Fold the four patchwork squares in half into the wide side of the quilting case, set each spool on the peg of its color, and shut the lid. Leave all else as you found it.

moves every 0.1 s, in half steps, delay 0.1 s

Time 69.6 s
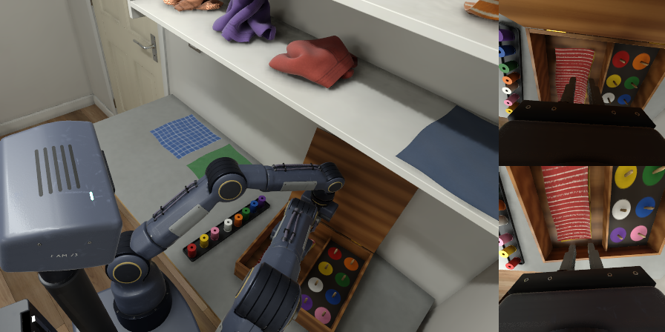C545 R546723372500600500580500440023e517635305 L572722406500600500581501441023e497652386

hold
hold
B500502501
B499508503
R498500501 B498518506
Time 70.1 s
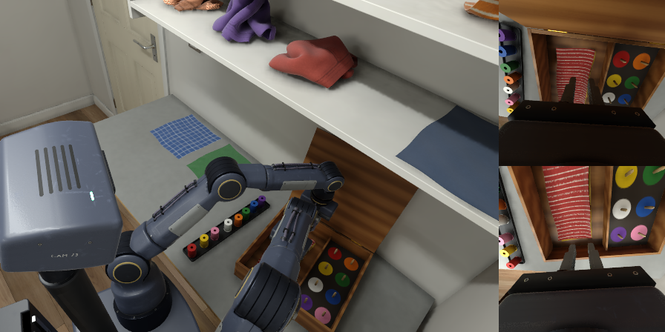C545 R546722372500600500580500440023e516635305 L572722406499600500581501441023e496652387

B497528509
B496538513
B495546516
B494554519
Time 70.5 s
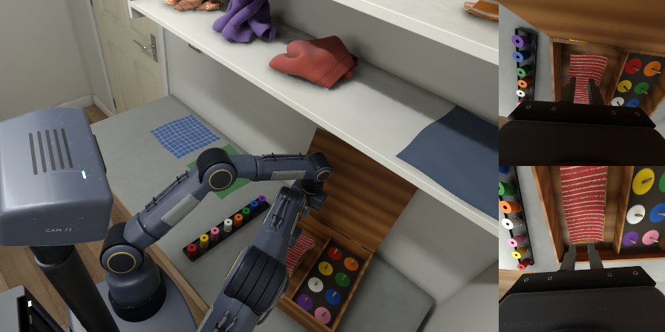C545 R538722383500600500581501442023e511635315 L563722418499600501582501443023e489652397

B494559521
B493565523
B493568523
B492572525
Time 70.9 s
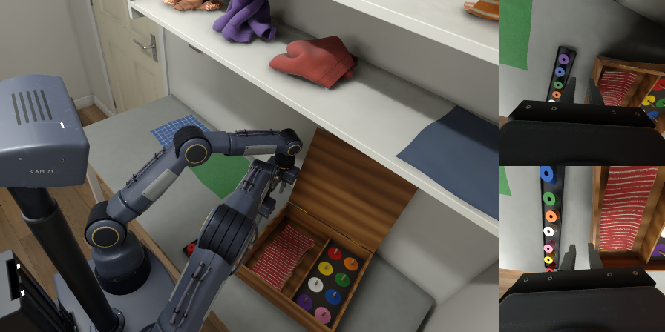C545 R520722409500600500585500447023e496635339 L543722445499600500585501448023e470652419

B492571525
B492572525
B492569524
B492566523
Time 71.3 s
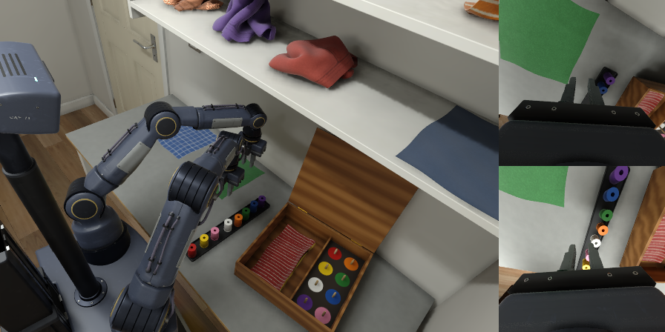C545 R495722439500600500588500453023e477635367 L516722476499600500589501454023e444652445

B493562522
B494556520
B495549517
L500498494500500500500 B495542515
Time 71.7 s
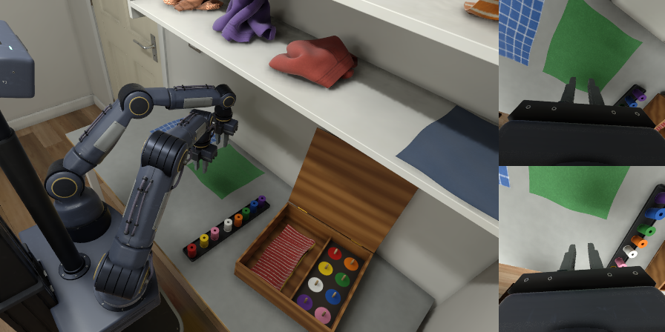C545 R472722463500600500591500459023e458635391 L490722502500600500592500460023e421652466

B497533512
L501498496 B498523508
B499512504
hold
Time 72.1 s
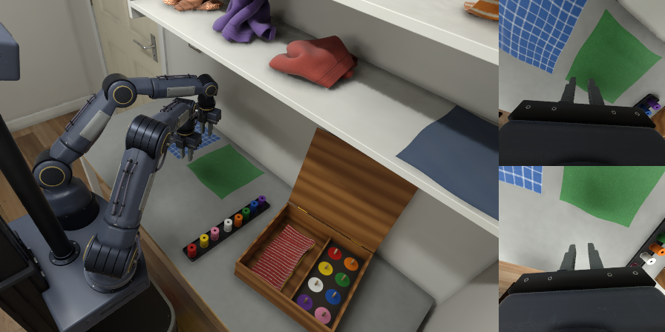C545 R458722476500600500592500462023e447635403 L475722515500600500593500463023e407652477

hold
hold
hold
R503498497500498500521 L500498500500498500521
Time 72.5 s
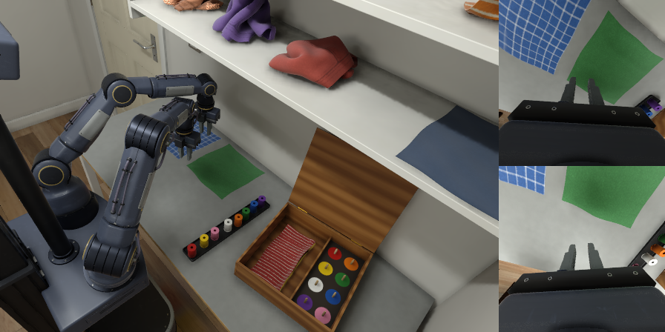C545 R458722476500600500593500462023e447635404 L474722516499600500593500463023e406652478

R510498497500494500500 L502498499500494500500
R518500497500490500500 L502500501500490500500
R526502496500484500500 L503500503500484500500
R538506495500478500500 L504504507500478500500
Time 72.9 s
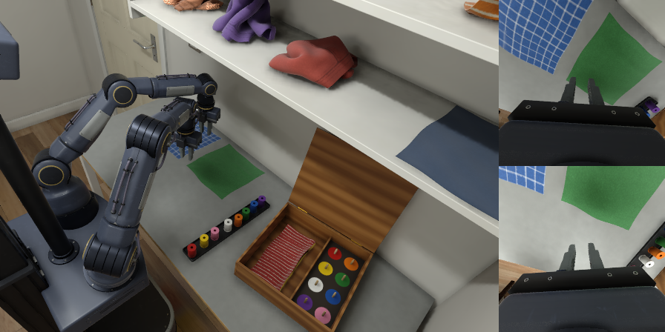C545 R460722476500600500594500466031e448636404 L475722516499600500594500467023e407653478

R547510497500472500500 L506510507500472500500
R554514499500468500500 L506516507500468500500
R556518500502466499500 L508518506502466499500
R556524500500466500500 L508522506502466499500
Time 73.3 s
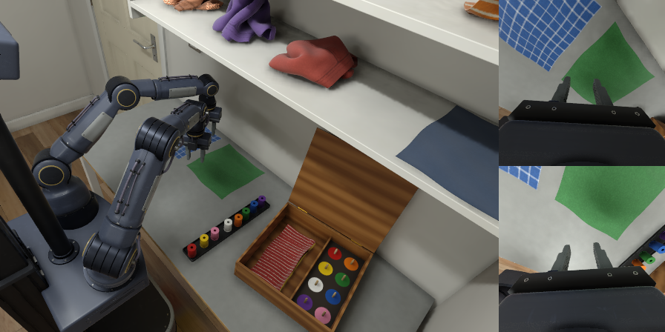C545 R470725476499600500599500484044e453638405 L476724518499600499599500486044e409655479

R559528501500466500500 L507526502500466500500
R559528503500466500500 L507528502500464500500
R558528506502464499500 L508530500500464500500
R559528508502464499500 L508528498500466500500
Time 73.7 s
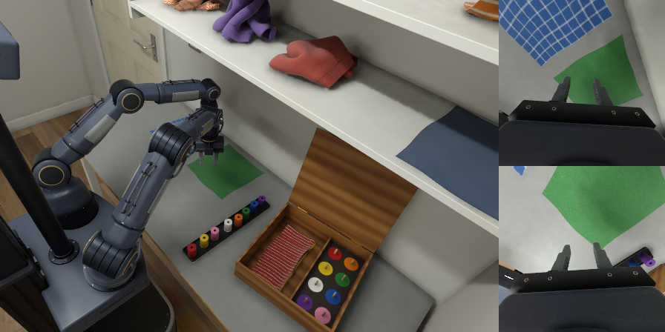C545 R482730477499600499600501509044e461644407 L478730519499600500599501511044e412658479

R559528508499466498500 L508528498500466500500
R557528510499466498500 L508528498500466500500
R558528512502466499500 L509528495502466499500
R558530514502466499500 L510528491502466499500
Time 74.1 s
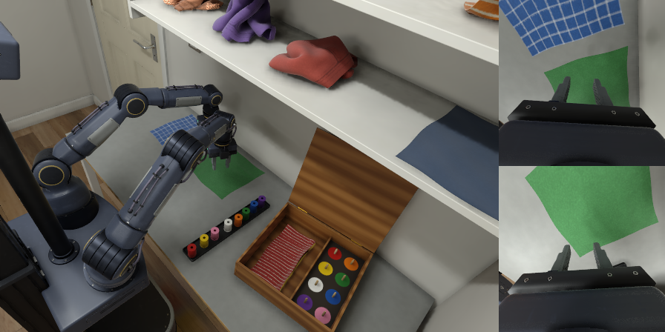C545 R494736479500600499594501534044e468652410 L480736519499600499594501535044e415662478

R555530515500466500500 L509528489500466500500
R548528515500468500500 L508528491499468498500
R541528513502472499500 L508528491499472498500
R534526511501478498500 L508526491500478500500
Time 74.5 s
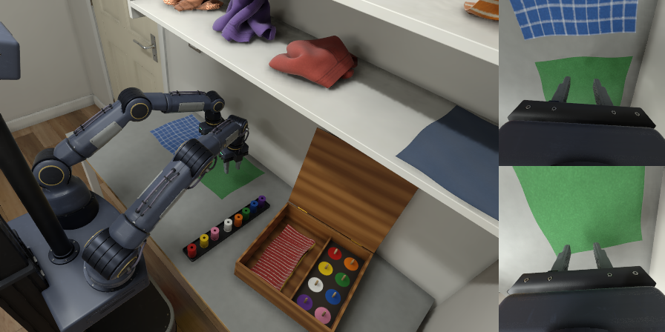C545 R506743483499600499583501556044e474663414 L482742518500600499582501557044e417665477

R523524508499484498500 L506524492500484500500
R514520504500490500500 L503520495500490500500
R507516502 L499514498
R500510500 L499510498
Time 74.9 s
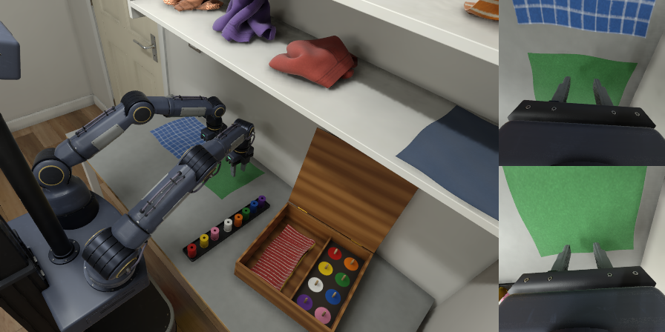C545 R512748485499600499575501566044e476671417 L484748517500600499574501567044e419668477

R498504499 L498506499
R498500499
hold
hold
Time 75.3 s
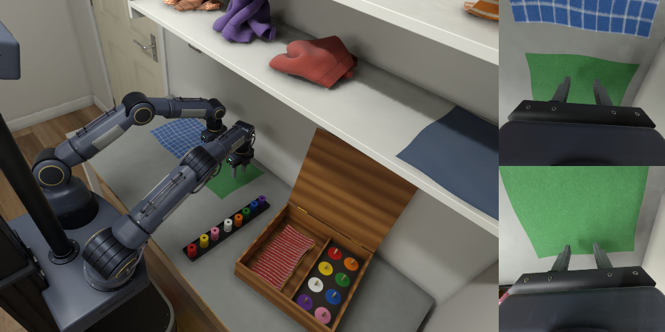C545 R512750485499600500575501566044e477672417 L484750517500600499574501567044e420668477

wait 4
R498498499
hold
hold
R498504499 L499504498
R498510499 L499512498
R499520498 L499520498
R499524496 L498524499
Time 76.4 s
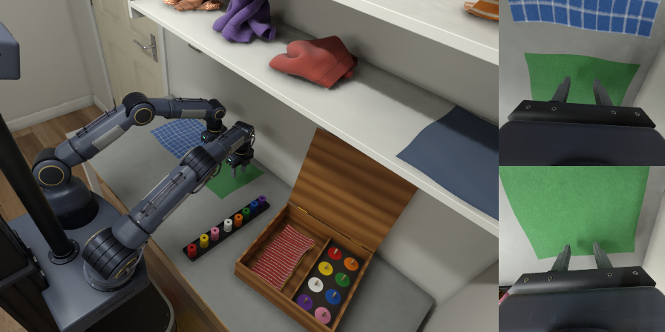C545 R512751485499600500575501566044e477672418 L484751517500600499574501567044e420669477

R499528496 L499528498
R499526498 L499528498
R499522498 L499522498
R499514498 L498514501
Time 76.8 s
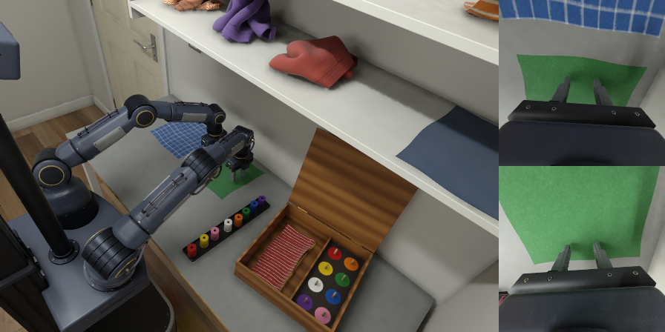C545 R512757485499600500575501566044e477675418 L484757517500600499574501567044e421672478

L498506499
hold
hold
hold
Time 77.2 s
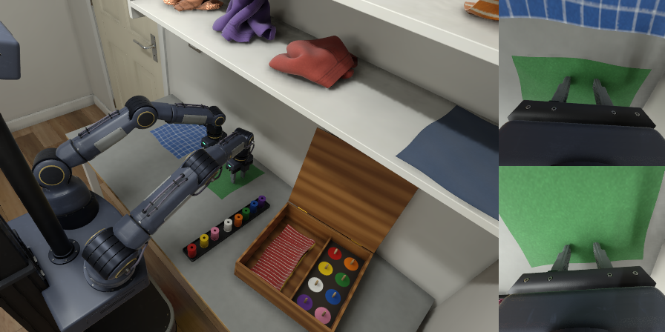C545 R512759485499600500575501566044e478676418 L484759517500600499574501567044e421673478

hold
R499502498 L498502499
R499504498 L498504499
R498506499 L498506499
R498506499 L499506498
R497506497 L498506499
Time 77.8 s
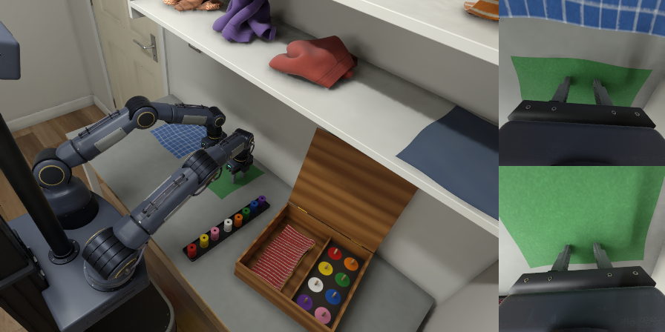C545 R512759485499600500575501566044e478676419 L484759517500600499574501567044e421673478

L498508499
hold
L498506499
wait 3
L498506499500500500500
hold
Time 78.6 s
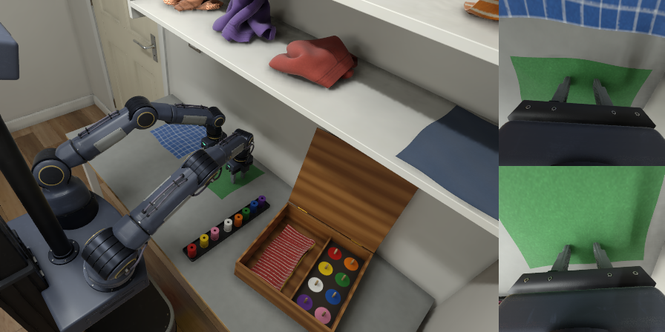C545 R512759485500600500575500566044e478676419 L484759517500600500574500567044e421673478

hold
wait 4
R497506497500498500497 L499504498500500500497
hold
L498506499
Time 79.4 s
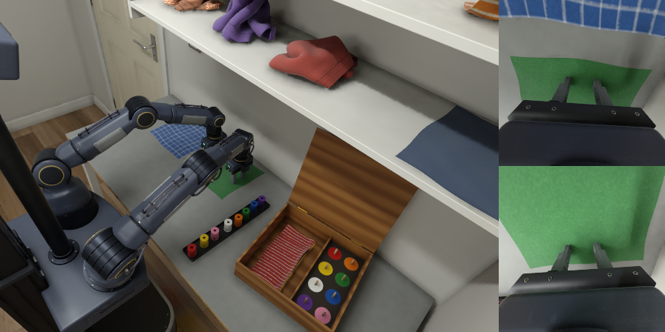C545 R512759485500600500575500566044e478676418 L484759517500600500574500567044e421673478

R498504499498500501496 L498506499500500500497
hold
R498506499500500500497 L498506499500500500497
hold
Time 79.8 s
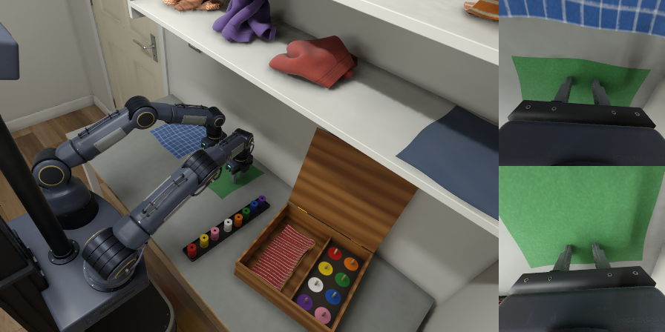C545 R512759485500600500575500566040e478676419 L484759517500600500574500567038e421673478

R497506497500500500497 L499506498500500500497
hold
R499506496500500500497 L498506499500500500497
hold
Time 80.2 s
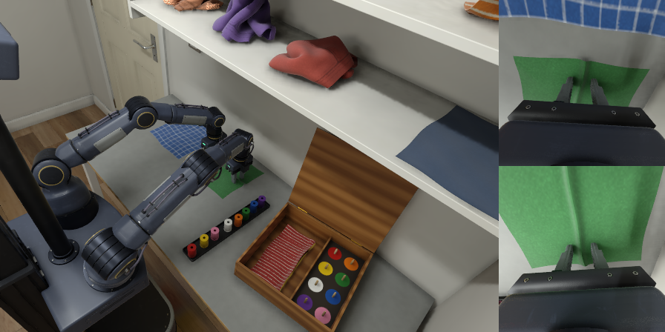C545 R512759485500600500575500566034e478676419 L484759517500600500574500567033e421673478

R499504498500500500497 L498506499500500500497
hold
R499506498500500500497 L498504499500500500497
hold
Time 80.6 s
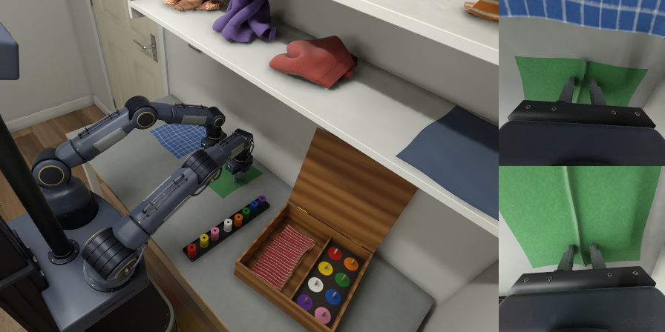C545 R512759485500600500575500566029e478676418 L484759517500600500574500567028e421673478

R497506497500500500497 L499506498500500500497
hold
R498504499498500501497 L498506499500500500497
hold
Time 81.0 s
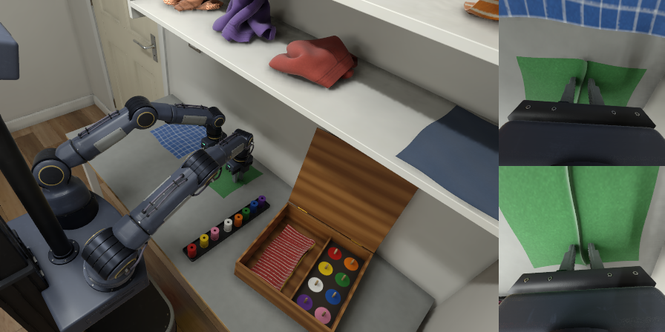C545 R512759485500600500575500566024e478676418 L484759517500600500574500567023e421673478

R499506498500500500497 L498506499500500500497
hold
R497506497500500500497 L498506499500500500497
hold
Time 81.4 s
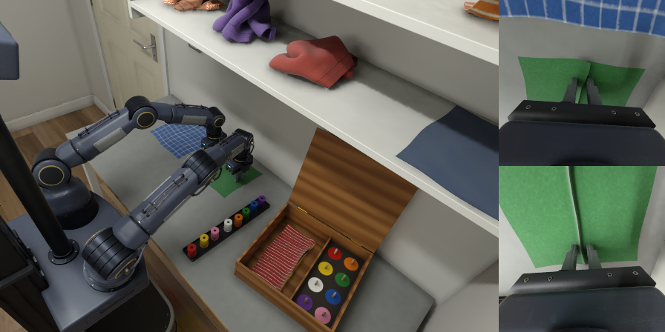C545 R512759485500600500575500566019e478676419 L484759517500600500574500567018e421673478

R497506497500500500497 L498506499500500500497
hold
R499506498498500501497 L499506498500500500497
hold
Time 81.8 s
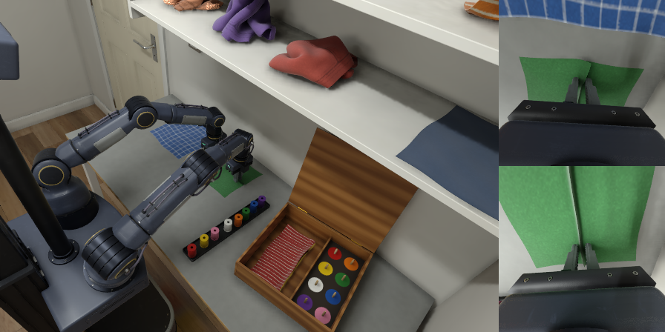C545 R512759485500600500575500566013e478676418 L484759517500600500574500567013e421673478

R498506499500500500497 L498504501500500500497
hold
R497506497500500500497 L498506499500500500497
hold
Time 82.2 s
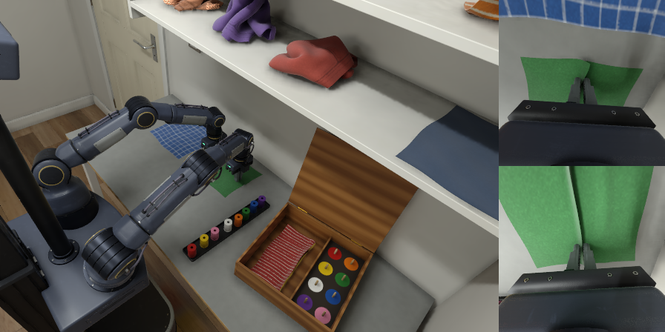C545 R512759485500600500575500566006e478676419 L484759517500600500574500567006e421673478

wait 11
R497504497500500500497 L498506499500500500497
hold
hold
R499504498498500501504 L498506499500498500504
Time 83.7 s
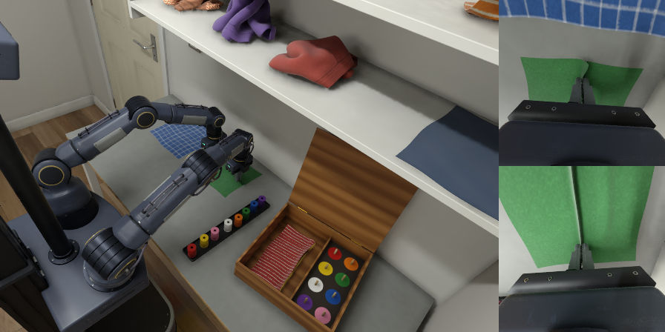C545 R512759485500600500575500566002e478676418 L484759517500600500574500567002e421673478

hold
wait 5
L498504499
R497502497
R497498497 L498500499
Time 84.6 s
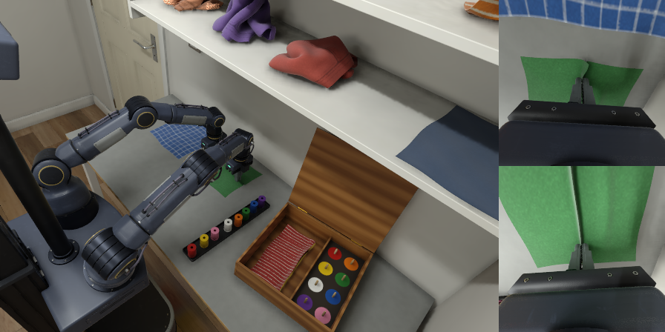C545 R512759485500600500575500566002e478676419 L484759517500600500574500568002e421673478

R499494498 L498496499
R499488498 L498490499
R498484499 L498484499
R497480497 L498478499
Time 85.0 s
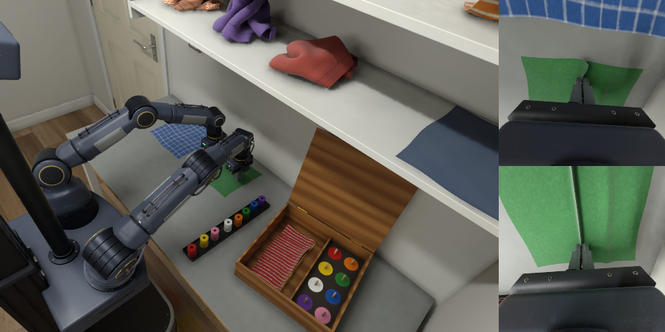C545 R512759485500600499575501566002e478676419 L484759517500600500574500568002e421672478

R497478497 L500476500
R498474499 L500474500
R499472498 L498474499
R499468498 L498470499
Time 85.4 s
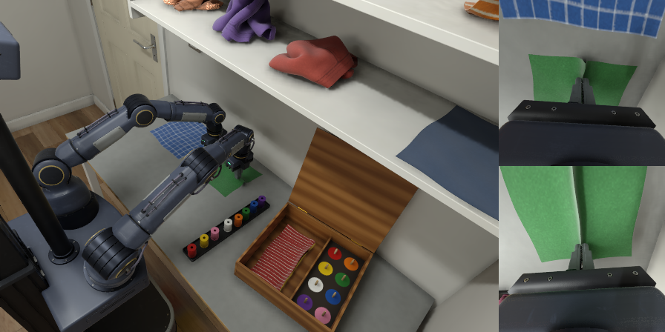C545 R512754485500600499575501566002e477673418 L484754517500600500574500568002e421670477

R498466499 L498466499
R498466499 L498464499
R498466499 L498466499
R499464498 L499466498
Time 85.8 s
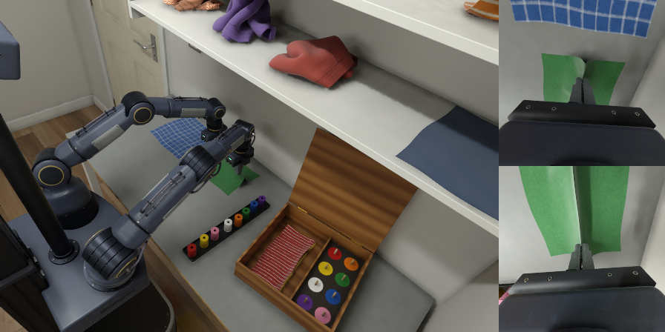C545 R512748485500600499575501566002e476671417 L484748517500600500574500568002e419667477

R499464498 L499464498
R498466499 L498464499
R498466499 L498466499
R498466499 L498466499
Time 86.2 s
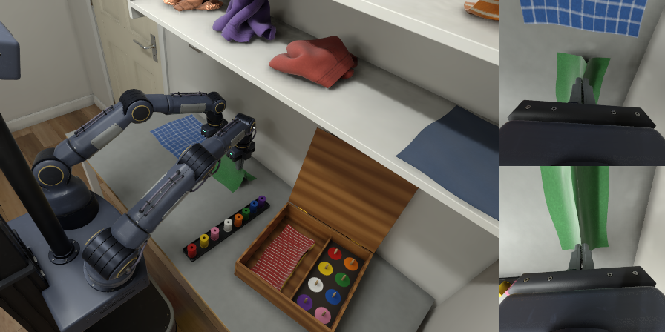C545 R512741485500600499575501566002e475669417 L484741517500600500574500568002e418665476

R497464497 L498464499500502500500
R494466495500502500500 L496466499
R491466497 L494466502500504500500
R486466496500506500500 L492466502500506500500
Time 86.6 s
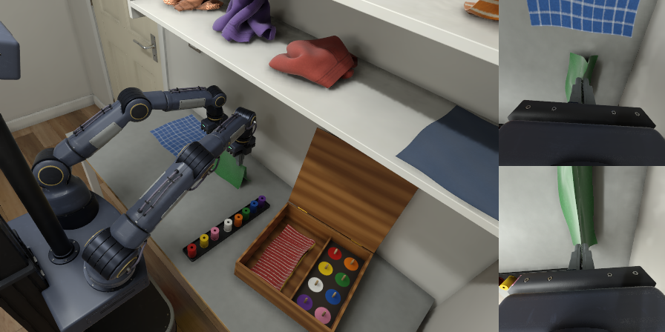C545 R512734485500600500575500566002e474666416 L484734517500600500574500567002e418663476

R482466495500508500500 L490466503500508500500
R477466494500510500500 L488466503500510500500
R475466493500512500500 L487466504500512500500
R469464493500514500500 L485464506500514500500
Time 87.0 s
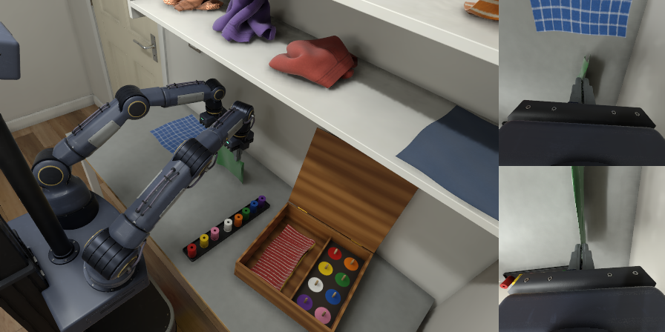C545 R508727484500600500579500562002e472662414 L483727518500600500578500563002e416661476

R464464492500516500500 L483464507500516500500
R458466493500520500500 L481464508500518500500
R456464492500520500500 L481466508500520500500
R454464493500522500500 L481466508500522500500
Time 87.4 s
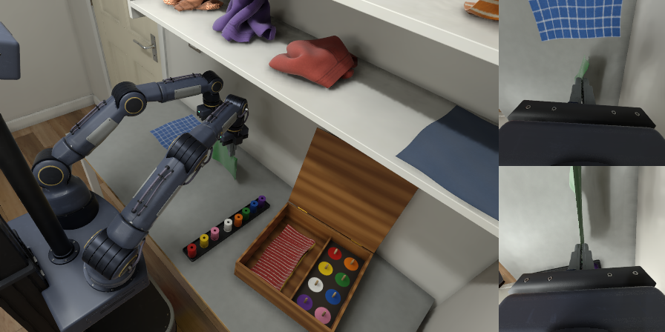C545 R501720483500600500585500552002e469655412 L480720519500600500584500554002e413658476

R454466493500522500500 L481466508500522500500
R452466493498520501500 L481466506500522500500
R453466495498520501500 L481466506500520500500
R453470495500522500500 L481468506500520500500
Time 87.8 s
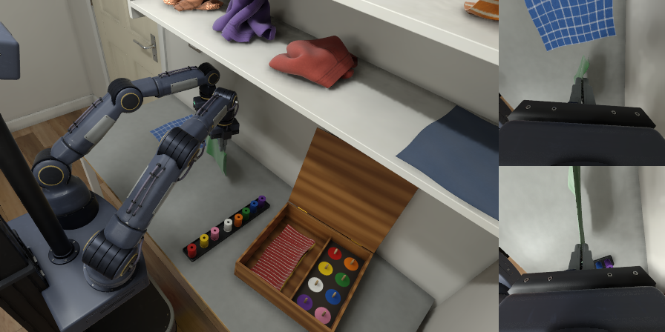C545 R492713482500600500592500539002e464648409 L476713521500600499592500540002e411656477

R453472495500522500500 L483472505501522502500
R455474495501520502500 L482476503500522500500
R453478495501520502500 L482478503500522500500
R451482496500520500500 L482482503502520499500
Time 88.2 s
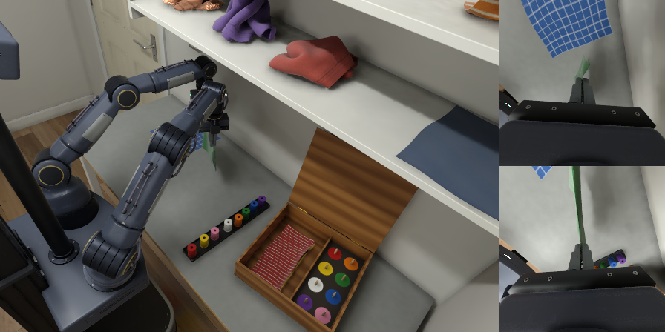C545 R483707481500600500597500524002e459643406 L473707522500600499597500525002e408653478

R451484498500522500500 L482484503502520499500
R453486497500522500500 L482486501500520500500
R453490497500522500500 L484490501500522500500
R452494500498520501500 L484494501500522500500
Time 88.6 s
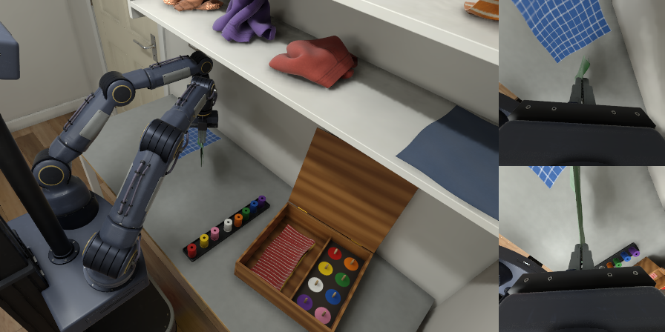C545 R473704481500600500600500509002e454639405 L469704523500600500599500510002e405650478

R452496500500520500500 L484496501500520500500
R452498501500520500500 L481498499500520500500
R454498501500522500500 L483498499500522500500
R452498501500522500500 L483498499500522500500
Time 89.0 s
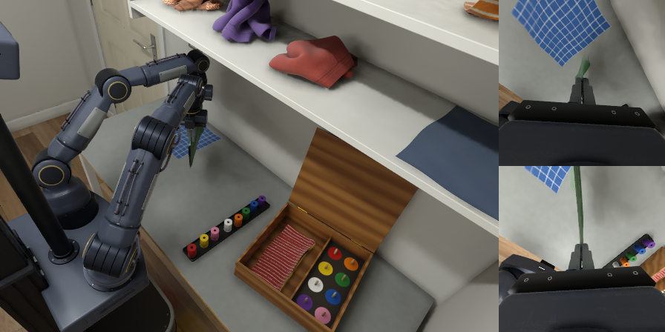C545 R463703481500600500600500494002e450637404 L466703524500600499600500495002e402648478

R452498501500520500500 L484498496500520500500
R452498501500520500500 L484496496502520499500
R454498501500520500500 L484498496502520499500
R461500501500518500500 L484498496500518500500
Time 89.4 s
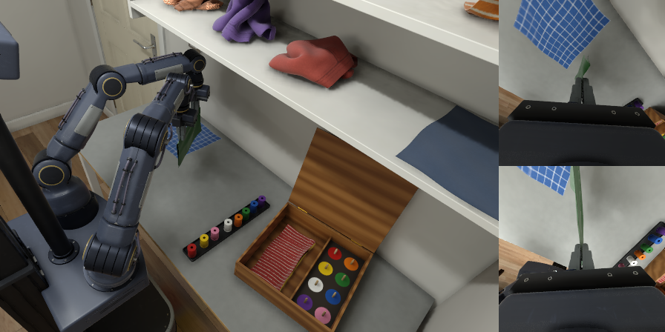C545 R453703482500600500598500479002e445635405 L463703524500600500598500480002e399645478

R465500502501516502500 L486500496500516500500
R471498502501514502500 L489498497500514500500
R475498501500512500500 L491498497500512500500
R479498500500508500500 L493498496500508500500
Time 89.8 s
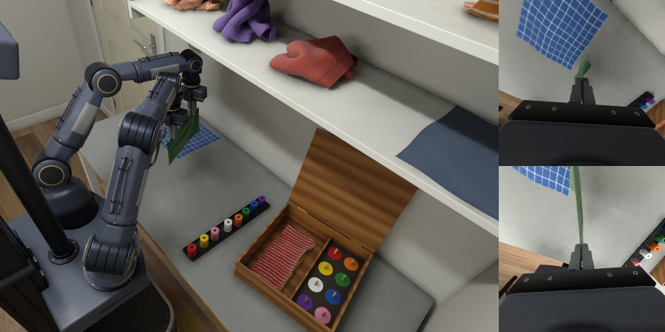C545 R446703483499600500594501467002e442635405 L460703523500600500595500468002e396643478

R483498499500506500500 L494498495500506500500
R489498499500504500500 L495498497502506499500
R493500498500504500500
hold
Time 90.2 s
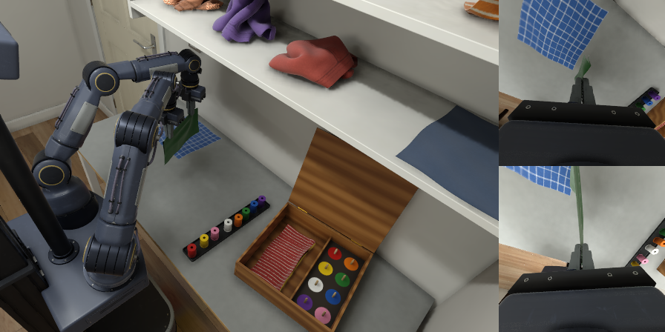C545 R443703484500600500593500462002e440634406 L459703523500600500593500463002e394642478

hold
hold
hold
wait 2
B500498499
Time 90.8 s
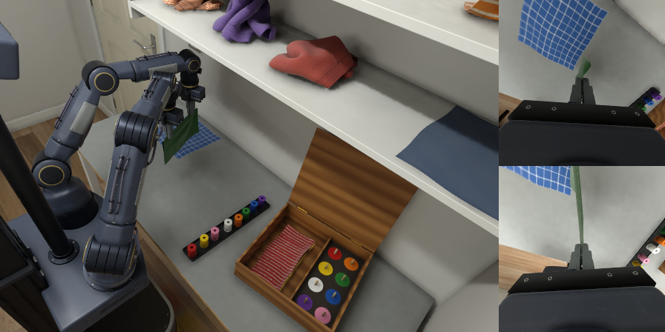C545 R442703484500600500592500461002e440634406 L459703523500600500593500463002e394642478

B501491497
B501482494
L503498495501500502500 B502471490
B503462486
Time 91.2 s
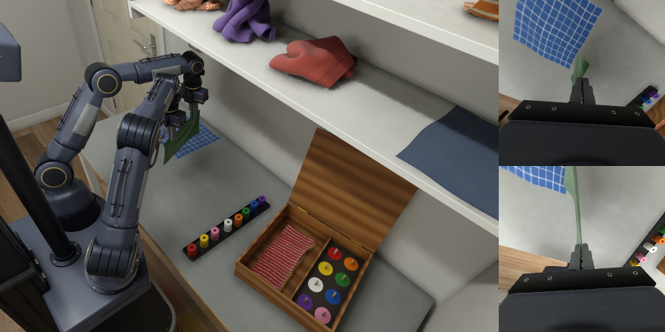C545 R447703480500600500592500460002e442634403 L464703519500600500592500462002e397642475

L501498496 B503453483
B503446481
B504441479
B504435477
